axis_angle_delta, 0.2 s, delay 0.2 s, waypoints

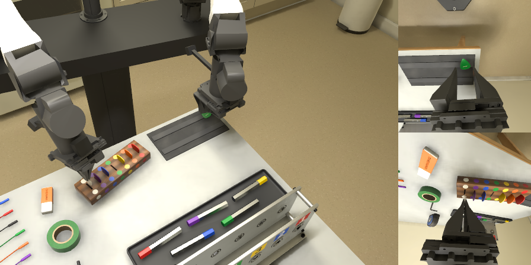R 566 -153 60, 42 21 -88, -44 90 1, 1. L 443 187 37, 1 0 -100, -27 96 0, 36. Camera 1039 -135 709, -58 30 -76, 39 92 6

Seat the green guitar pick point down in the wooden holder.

right position: 0.0 0.0 -0.2; rotation: -0.23 0.92 -0.31 0.1; gripper: 0.0
left position: 0.0 0.0 -1.2; rotation: -0.47 0.66 0.58 0.9
